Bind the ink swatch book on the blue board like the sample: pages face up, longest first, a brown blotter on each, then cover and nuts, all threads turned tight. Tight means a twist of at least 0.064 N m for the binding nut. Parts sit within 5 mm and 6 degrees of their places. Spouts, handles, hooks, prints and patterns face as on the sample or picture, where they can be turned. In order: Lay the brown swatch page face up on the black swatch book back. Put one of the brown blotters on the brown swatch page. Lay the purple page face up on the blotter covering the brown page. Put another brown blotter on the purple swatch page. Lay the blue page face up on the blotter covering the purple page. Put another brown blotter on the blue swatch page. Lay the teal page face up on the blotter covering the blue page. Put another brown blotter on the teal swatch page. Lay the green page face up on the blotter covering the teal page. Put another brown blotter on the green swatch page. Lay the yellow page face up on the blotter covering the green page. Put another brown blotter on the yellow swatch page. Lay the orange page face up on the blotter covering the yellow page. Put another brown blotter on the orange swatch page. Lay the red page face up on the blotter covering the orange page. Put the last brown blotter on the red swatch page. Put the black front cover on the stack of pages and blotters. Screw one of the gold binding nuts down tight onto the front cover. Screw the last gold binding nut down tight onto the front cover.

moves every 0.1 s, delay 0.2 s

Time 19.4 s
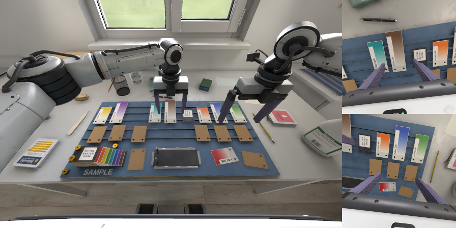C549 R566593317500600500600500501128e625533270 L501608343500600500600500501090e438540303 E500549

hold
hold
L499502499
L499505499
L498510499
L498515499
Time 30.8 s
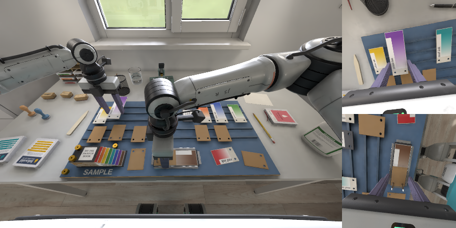C549 R498609291500600499497499400066e572532302 L436605340500600500600500497058e389540282 E500549

R545500500500542500500 L549499461499534500500
R549500500500544499500 L552499459499536500500
R550501499499545499500 L552500459499536499500
R549500500499546499500e546497474 L552501459499535499500
R548500500500546499500 L552501459499536500500
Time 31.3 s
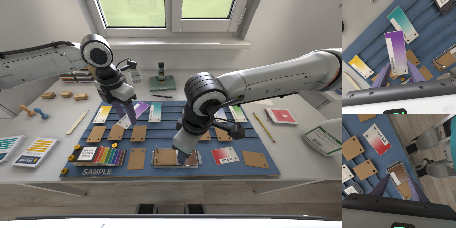C549 R519607291499600500435499424066e594529295 L460600322499600500583501444058e394537287 E500549

R545500499500545499500 L552500459499536500500
R544501499500545499500 L551500460499535499500
R541500500500545499500 L545500464500531499500
R538500500499545499500e529502465 L538500470500526499500
R536500500499545499500 L525500481499517499500
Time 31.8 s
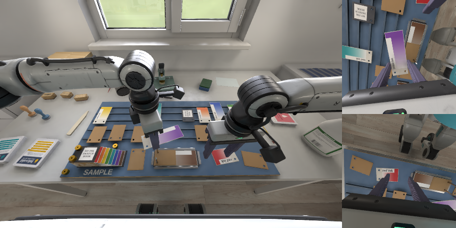C549 R545608290499600500400499501066e619531277 L488602300499600500528500404058e414538298 E500549

R533500500500546499500 L512500491499508499500
R531500499500546499500 L504500497
R531500499500545499500
R531500500500545499500 L500500500500500500500
R530500500500544499500
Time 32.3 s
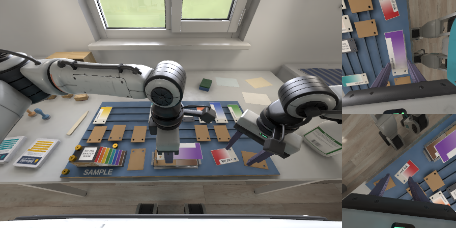C549 R564608290499600500437499577066e632534258 L500602291500600499501499400058e426538301 E500549

R528500500500539499500
R523500500500532499500
R515500500500520500500
R508500500500510500500
hold
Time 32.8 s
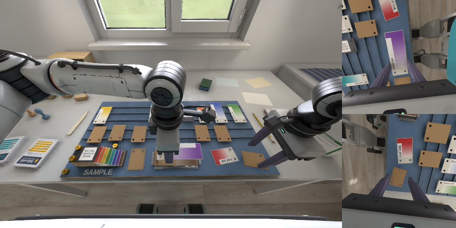C549 R579608290500600500508500600066e638538242 L500602291500600499501499400058e426538301 E500549

hold
hold
hold
hold
L498500500
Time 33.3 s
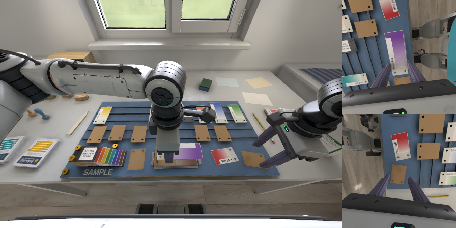C549 R582608290500600500517500599066e638539240 L500602291500600499501499400058e426538301 E500549

R500501500 L495500500
R499502499 L492500500
R499504498 L490501500
R499507498 L492504500
R499509499 L497507500
R499510499 L499510499
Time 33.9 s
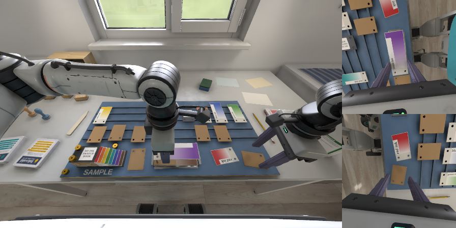C549 R581609289500600500517500599066e638539240 L497602291500600499501499400058e422538300 E500549

R500511500 L500512500
R500511500 L500516500e501504500
R500510500 L500520500
R500508500 L500519500
R500506500500500500488 L500516500500501500510
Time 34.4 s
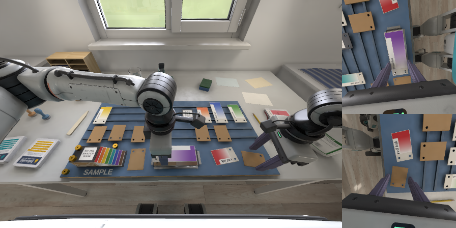C549 R581614289500600500517500599066e638540241 L496608291500600499501499400058e421541300 E500549

R500504500 L500509500501501500509
R500502500e499497502 L500503500
R500501500
hold
hold
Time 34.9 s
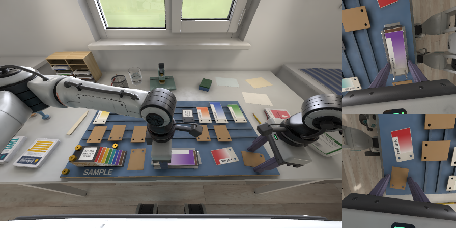C549 R581618289500600500517500599058e638541241 L496615291500600500500500400067e422544300 E500549

R500501500500500500496
hold
hold
R500494500 L500493500
R500484500 L500484500500499500500
R497469500500497500500 L497473501500497500500
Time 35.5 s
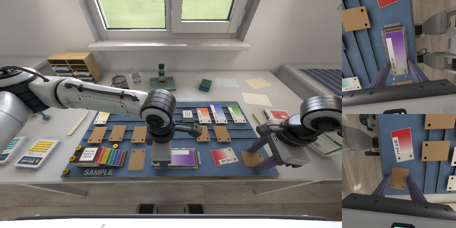C549 R581618289500600500517500599057e638541241 L496615291500600500500500400067e422545300 E500549

R493461500500492500500 L490468504499493500500
R484470500499480500500 L476476510499483500500
R473484500499468500500e491487528 L461489515500473500500
R465493502500459500500e486483536 L448497520500465500500
R460498501500453500500 L440500523500459500500
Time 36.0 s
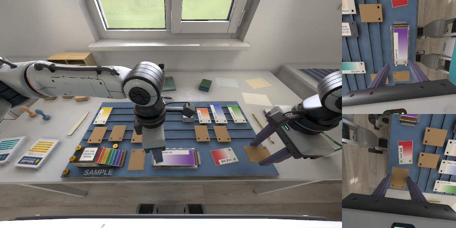C549 R576603289500600500495500600057e637538244 L488602294500600500519500402067e415538298 E500549

R458500500500451500500 L438500524500456501500
R458501501500451501500 L438501524500456501500
R459500501500451501500 L437501524500457501500e460499461
R458500501500451501500e469491538 L438500524500458501500e468498464
R458500501500451501500e467492536 L445499522500462501500
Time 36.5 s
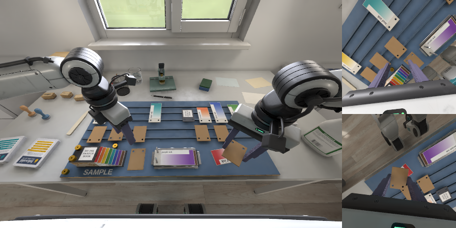C549 R554601290501600500418501558057e627529266 L455601306501600500584499445067e388539281 E500549

R458500501500450501500e464496534 L454500517500468501500
R459500501500450501500e462499531 L471501511500479501500
R459500501500451501500e462498527 L485500506500490500500
R459500501500451501500 L495500503500497500500
R459500501500450501500 L499500501
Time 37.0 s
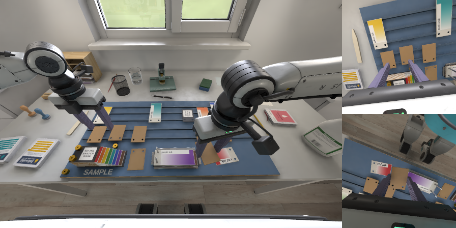C549 R531601290501600500406501467057e607526286 L432601315500600500600500500067e376539266 E500549

R458500501500450501500
R459500500500452501500
R463500501500457501500
R470500501500463501500
R481500500500475501500
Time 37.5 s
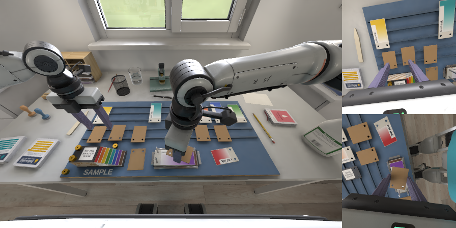C549 R508601290500600500469500405057e584528298 L431601316500600500600500501067e375539265 E500549

R490500500500487500500
hold
hold
hold
R500500500
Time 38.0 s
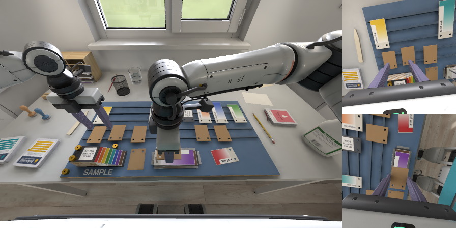C549 R500601291500600499501499400057e574529301 L431601316500600500600500501067e375539266 E500549

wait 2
R498500500
R495500500
R492501500
R491502499
R494504500
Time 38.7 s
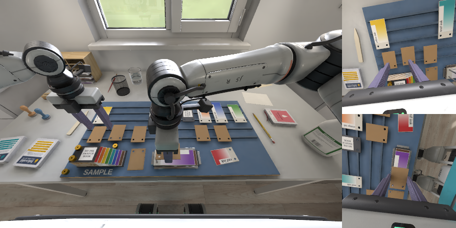C549 R499601291500600499501499400057e573529301 L431601316500600500600500501067e375539266 E500549

R497506500501500501500
R499509500
R500512500
R500516500
R500520500
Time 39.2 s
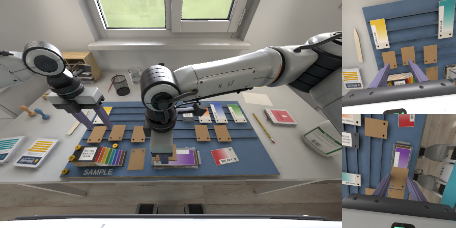C549 R497604290500600500501500400057e571531302 L431601316500600500600500501067e375539266 E500549

R500519500
R500516500500500500510
R500509500500500500509
R500503500
hold
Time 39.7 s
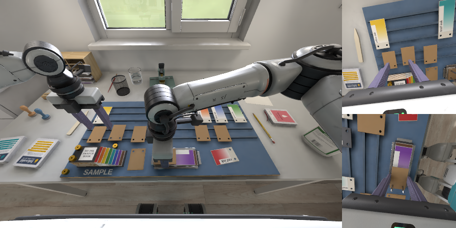C549 R497613290500600500501500400057e570536302 L431601316500600500600500501067e375539265 E500549

hold
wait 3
R500494500
R500488501e500490499
R503485503500498500500
R508486507500494500500
